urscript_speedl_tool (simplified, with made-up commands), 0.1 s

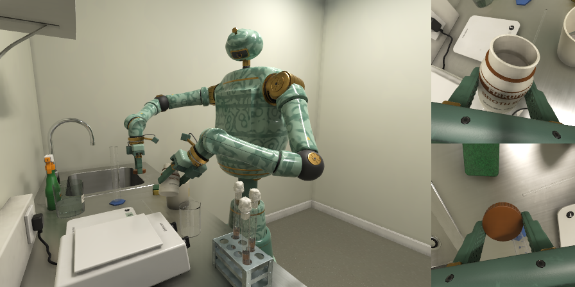R -352 275 983, 4 100 -4, 46 -5 -89, 53. L -151 238 705, -70 69 20, 62 45 64, 61. Camera 406, 0 15 99, 100 0 0

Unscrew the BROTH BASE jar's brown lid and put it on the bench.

right: speedl(in_tool([-0.009, -0.035, 0.217, 0.04, -0.02, 0.05]), a=5)
right: rq_move(156)
left: speedl(in_tool([-0.135, -0.033, -0.050, 0.46, -0.07, 0.34]), a=5)
left: rq_move(136)
